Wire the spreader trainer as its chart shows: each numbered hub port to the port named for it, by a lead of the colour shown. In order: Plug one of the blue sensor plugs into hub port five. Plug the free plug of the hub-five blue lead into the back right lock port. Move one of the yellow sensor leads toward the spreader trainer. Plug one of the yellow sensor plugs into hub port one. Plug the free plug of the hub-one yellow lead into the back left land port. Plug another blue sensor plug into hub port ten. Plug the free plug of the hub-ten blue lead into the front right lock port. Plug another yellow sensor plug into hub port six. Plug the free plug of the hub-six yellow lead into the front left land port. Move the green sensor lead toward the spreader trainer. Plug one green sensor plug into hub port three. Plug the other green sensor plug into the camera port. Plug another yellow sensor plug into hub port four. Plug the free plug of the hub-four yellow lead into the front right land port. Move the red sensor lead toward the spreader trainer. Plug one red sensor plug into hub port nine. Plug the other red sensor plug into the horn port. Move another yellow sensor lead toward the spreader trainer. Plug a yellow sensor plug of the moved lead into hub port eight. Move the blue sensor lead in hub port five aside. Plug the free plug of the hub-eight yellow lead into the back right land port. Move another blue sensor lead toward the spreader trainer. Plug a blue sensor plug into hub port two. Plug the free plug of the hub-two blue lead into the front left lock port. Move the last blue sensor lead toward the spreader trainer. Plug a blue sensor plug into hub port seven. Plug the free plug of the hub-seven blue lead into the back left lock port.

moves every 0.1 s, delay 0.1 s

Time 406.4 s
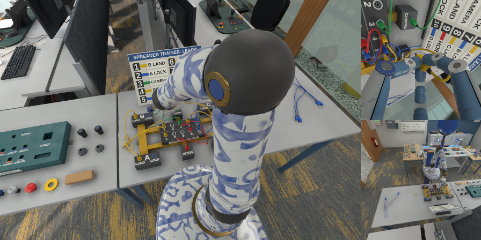C554 R496637377510577563512436576006t500493645i512505646m488506645e520530291

Rm518495490 B500552501
B500552501
B500551501
B500549501
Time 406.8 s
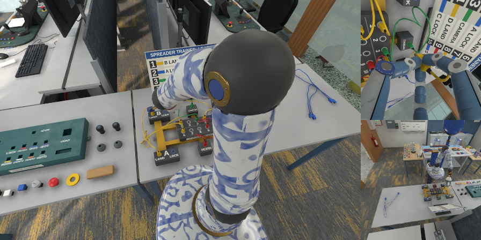C554 R496637377510577563512436576006t500493645i512505646m488506645e520530291

B500548500
B500546500
B500545501
B499544501
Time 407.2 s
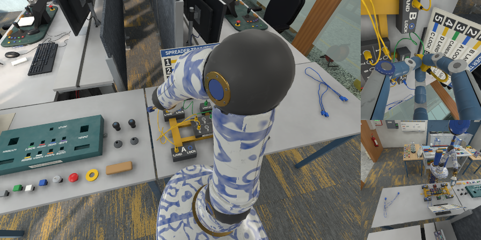C554 R496637377510577563512436576006t500493645i512505646m488506645e520530291

B499542501
B500540500
B500537500
B500535501
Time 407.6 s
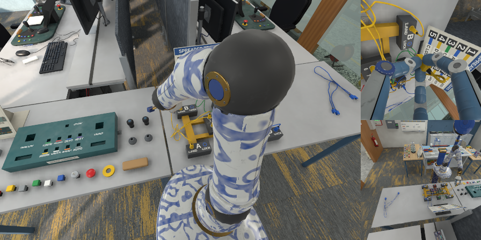C554 R496637377510577563512436576006t500493645i511505646m488505645e520530291

B500533501
B500532500
Rm519497490 B500530500
B500526501
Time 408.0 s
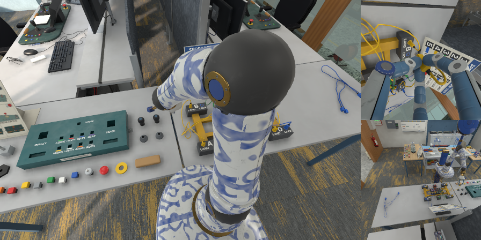C554 R496637377510577563512436576006t500493645i511506646m488505645e520530291

B500524501
B500522500
B500519500
B500517500
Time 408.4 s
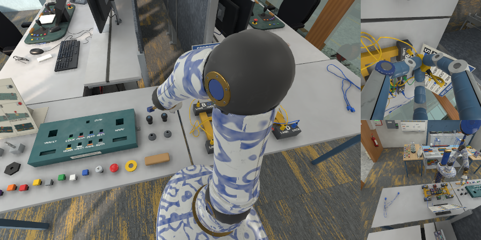C554 R496637377510577563512436576006t500493645i511506646m488505645e520530291

B500514500
B500511500
B500509500
B500507500
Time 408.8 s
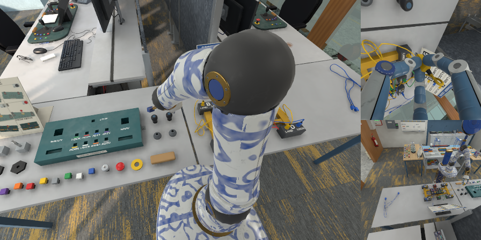C554 R496637377510577563512436576006t500493645i511506646m488505645e520530291

hold
hold
Ri481495490
hold
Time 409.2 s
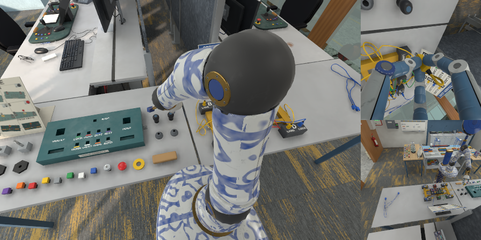C554 R496637377510577563512436576006t500493645i511506646m488505645e520530291

hold
Ri481495489
Rm519498490
hold
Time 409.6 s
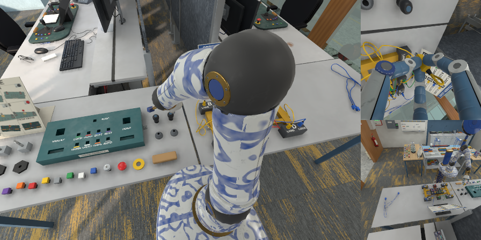C554 R496637377510577563512436576006t500493645i511506646m488505645e520530291

hold
hold
hold
R509500501498501499500
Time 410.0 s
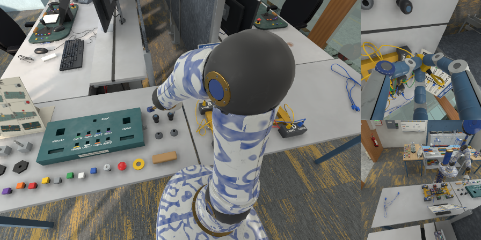C554 R496637377510577563512436576006t500493645i511506646m488505645e520530291

R520499502495501497500
R531499503491502496500
R539499504487503496500
R544500505485502497500
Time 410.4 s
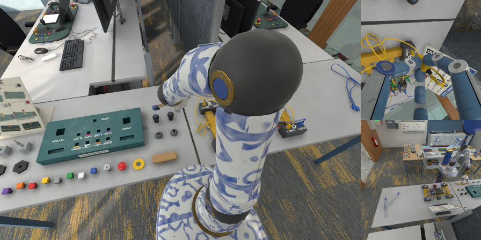C554 R504637378514581558511441580006t500493645i511506646m488505645e522530291

R547500505486501499500
R549499505491501501500
R551499505495500503500
R553500504498500504500
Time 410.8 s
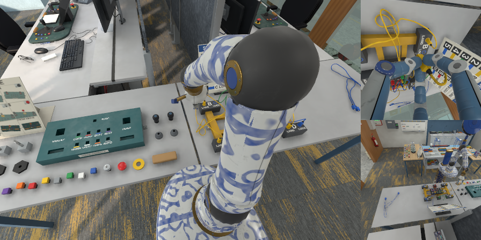C554 R524637379517589542513456589006t500493645i511505646m488505645e527530292

R553500505499499505500
R552499505500499506500
R552499505501499505500i481495489
R552500504502499503500
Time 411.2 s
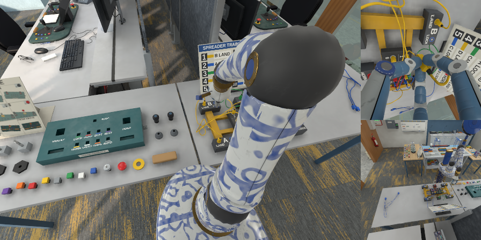C554 R546637381509591540516459590006t500493645i511505646m488506645e534530293

R552500504503500500500
R551500504505500499500
R551500504507500498500
R551502503508500498500
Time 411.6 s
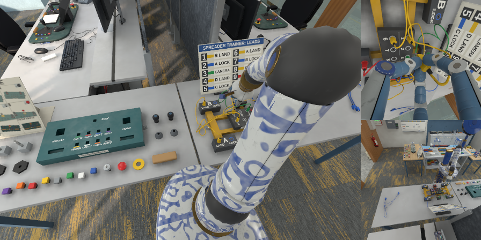C554 R569637383507590544516456588006t500493645i511505646m488506645e543531295

R549504503508501498500
R544510503508501498500
R539517503508500498500
R530524502507500498500
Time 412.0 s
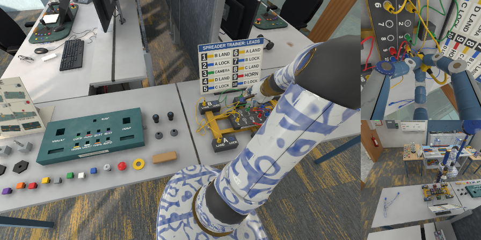C554 R589640384510584553516446583006t500493645i511505646m488506645e555535296

R519530501506500498500
R509532500506500499500
R503532500505500499500
R500532500504500499500
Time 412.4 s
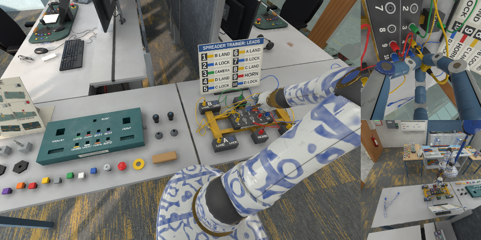C554 R599652385512579560515439578006t500493645i511505646m488506645e575543294

R498532500
R499529500502500500500
R499524500
R499514500
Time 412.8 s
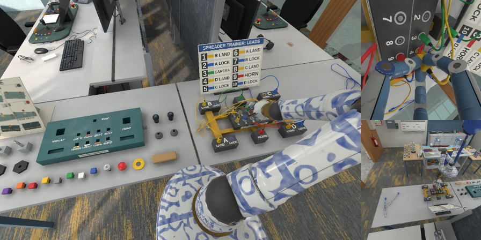C554 R599665385512577563514436575006t500493645i511505646m488506645e590555293

R499505500
Rt500507496i485493492m514493492
hold
R500500500t500507496
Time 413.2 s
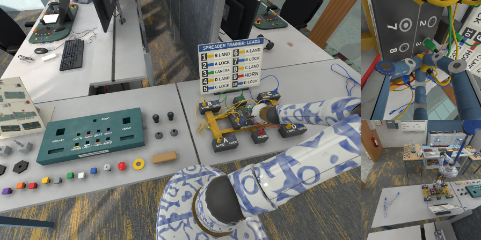C554 R599669385512576564514435575006t500493644i512505646m488505645e593559293

R501503498
R502506496499500500500
R502507495
R501508496499500500500
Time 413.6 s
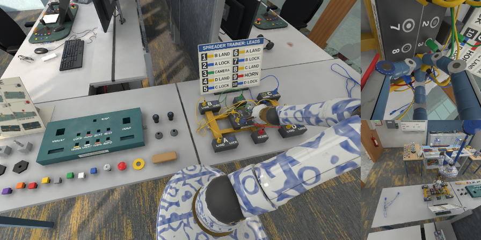C554 R599670384512577563514436575005t500494644i512504646m488505645e594559293

R501507497
R501507499
R500506500
R500506500
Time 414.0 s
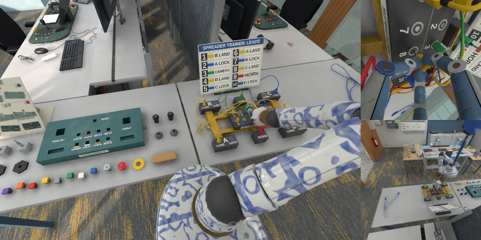C554 R600673383512577563514436576005t500494644i512504646m488505645e595562293

R500506500
R500505500
R500504500
hold
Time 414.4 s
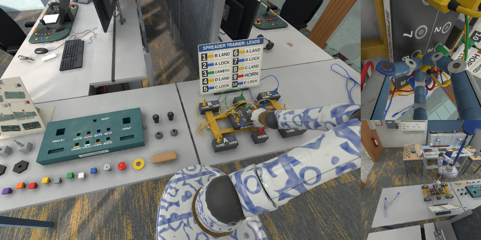C554 R600675383512577563514436576005t500494644i511505646m488505645e597564294

hold
hold
hold
hold
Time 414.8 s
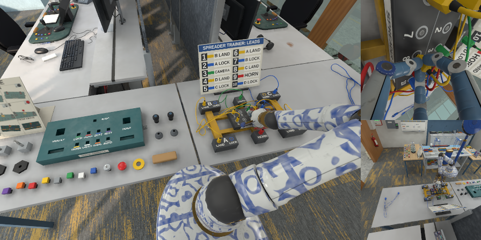C554 R600676383512577563514436576005t500495643i511505646m488505645e597564294

R500504500t500508495i482492489m517492490
R500506500t500512493i478489485m522489486
R500507501i477488484m523489485
R500508501t500511493
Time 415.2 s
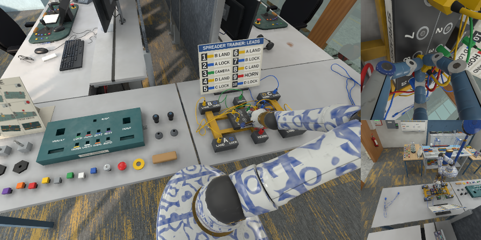C554 R600676383512577563514436576004t500496643i511505646m488505645e597564294

R500509501
R500509501
R501507502t500508495
hold
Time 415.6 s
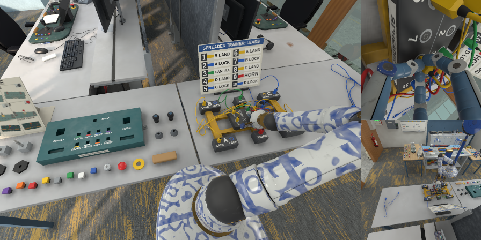C554 R600678383512577563514436576002t500498641i511505645m488505645e598566294

hold
R501502501
R501500501
R501499501
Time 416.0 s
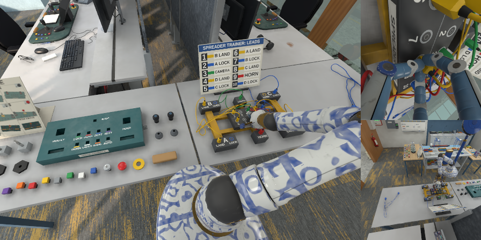C554 R600678383512577563514436576002t500498642i511504645m488505645e598566294

R500498501
R500498501
hold
hold
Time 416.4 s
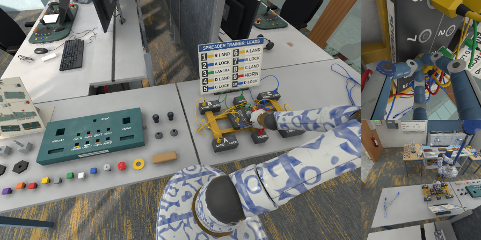C554 R600677383512577562514436576002t500497642i511503645m488504645e598565294

Rt500508495i479491487m520491487
Rt500499500i489497494m511497494
Rt500488503i501504500m499504500
Rt500484504i506507501m495507501
Rt500484504i506508501m495507501
Rt500492502i505507501m495506501
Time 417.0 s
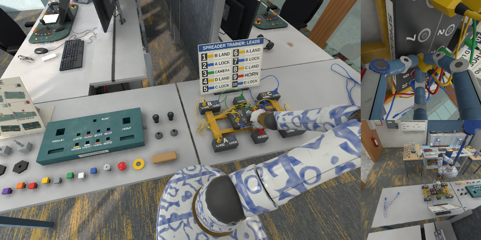C554 R600677383512577563514436576016t500486645i515507646m485508646e598565294

Rt500493503i502502501m498502501
Rt500493502
R499498496t500492503i499499500m501499500
R499492491t500491503
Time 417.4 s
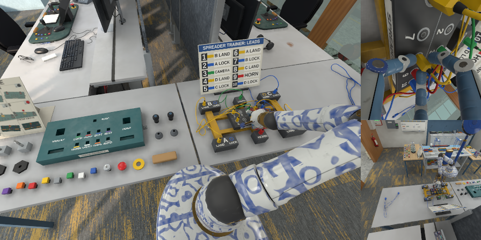C554 R600677383512577563514436576023t500483645i518511647m482511647e597565294

R498487487
R497483486t500498501
R497475486t500503499
R498463486t500504499
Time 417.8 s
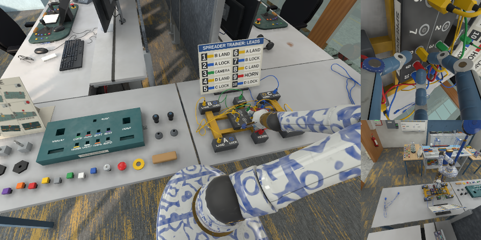C554 R599670378512577563514436576027t500476648i517510647m483510647e595560289

R502456489t500504499
R510453494
R522456500
R531463506
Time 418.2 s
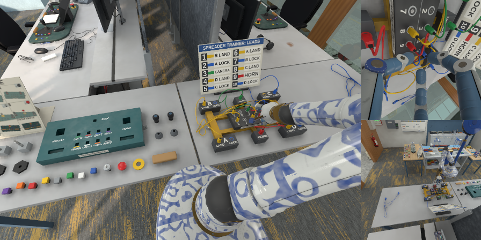C554 R602652374513577562514436576024t500480647i517510647m483510647e582545282

R533471509
R527479509
R517487505
R508494502
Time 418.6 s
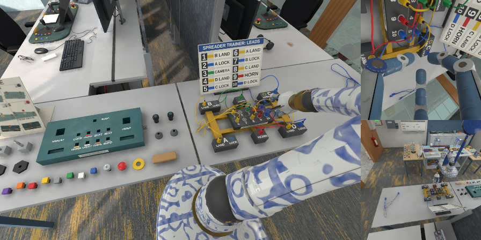C554 R614640377512577562514437576024t500480647i517510647m483510647e577542281

R502498501
hold
hold
B500497500
B501488500
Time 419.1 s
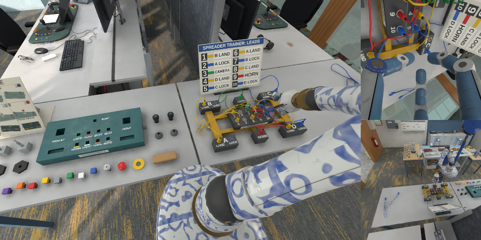C554 R615639377512577562514436576024t500480647i517510647m483510647e577541282

B502476500
B503466499
B504460499
B504458499
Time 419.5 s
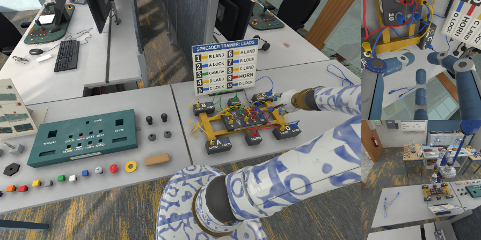C554 R615640377512577562514436576024t500480647i517510647m483510647e575541281

B504460500
B503467500
B502477500
B501488500
